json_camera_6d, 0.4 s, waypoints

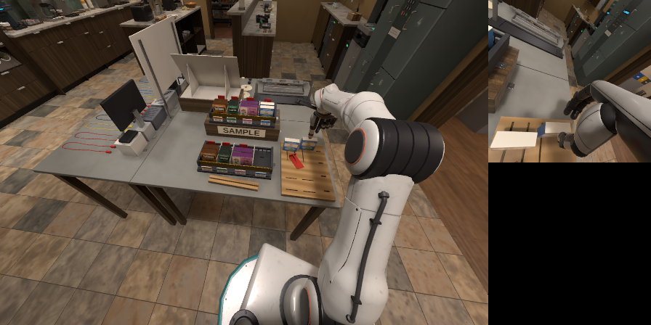R 375 -164 884, 0 65 76, 58 -62 53, 42, tips 22 35 176, 33 98 178, 8 99 177, -14 57 93, -30 56 84. Base. Camera 712, 0 -63 -77
{"arm": {"position": [0.375, -0.164, 0.884], "rotation": [-0.813, -0.441, 0.381, 0.583, -0.616, 0.530], "gripper": 0.042, "thumb": [0.022, 0.035, 0.176], "index": [0.033, 0.098, 0.178], "middle": [0.008, 0.099, 0.177], "ring": [-0.014, 0.057, 0.093], "little": [-0.030, 0.056, 0.084]}, "base": [0.000, 0.000, 0.000]}

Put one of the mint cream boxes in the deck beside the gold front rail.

{"arm": {"position": [0.375, -0.156, 0.894], "rotation": [-0.982, -0.149, 0.114, 0.188, -0.751, 0.633], "gripper": 0.045, "thumb": [0.021, 0.033, 0.177], "index": [0.033, 0.099, 0.179], "middle": [0.009, 0.100, 0.178], "ring": [-0.014, 0.057, 0.093], "little": [-0.030, 0.055, 0.084]}, "base": [0.000, 0.000, 0.000]}
